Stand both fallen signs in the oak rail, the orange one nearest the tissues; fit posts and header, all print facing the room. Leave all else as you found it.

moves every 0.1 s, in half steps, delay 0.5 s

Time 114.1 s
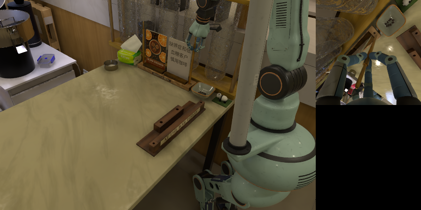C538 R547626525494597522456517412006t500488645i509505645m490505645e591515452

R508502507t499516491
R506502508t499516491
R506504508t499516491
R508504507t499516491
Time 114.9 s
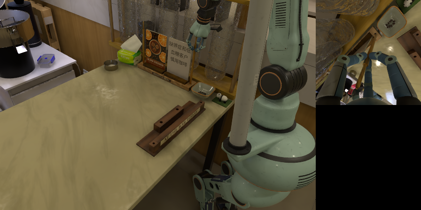C538 R548626527494597522456517412006t500488645i509505645m490505645e591516453

R500504500t498516491
R500508500t498516491
R500510500t498516491
R500500500t498516491
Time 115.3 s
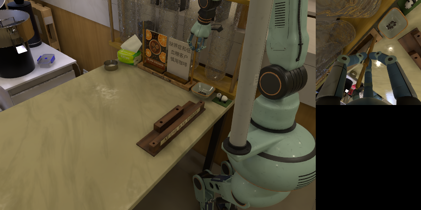C538 R550627528494597522456517412006t500488645i509505645m490505645e591516454

R502500499t498516491
Rt498516491
Rt498516491
Rt498516491
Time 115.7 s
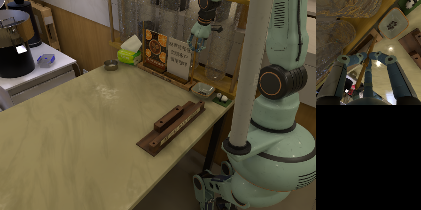C538 R550628529493597522456517412006t500488645i509505645m490505645e591516454

Rt498516491
Rt498516491m521488486
R500500497t498516491i483490488
R499496496t498516491
R495494494t498516491
R491492487t498516491
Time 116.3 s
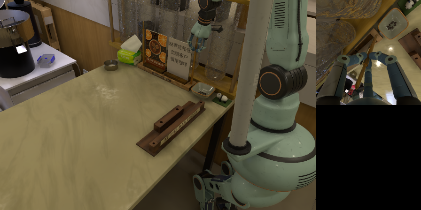C538 R550628529494597522456517412006t500488645i509505645m490505645e591516454

R489494485t498516491m521488485
R491496487t498516491
R492496493t498516491
Rt498516491
R500500500t498516490
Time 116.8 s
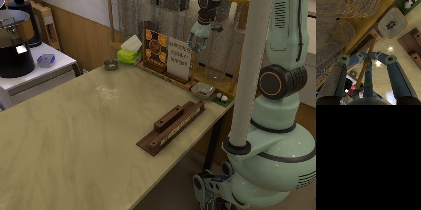C538 R549627527494597522456517412006t500488645i509505645m490505645e591516453

Rt498516490
Rt498516491
R501500502t498516491
R501500504t498516491
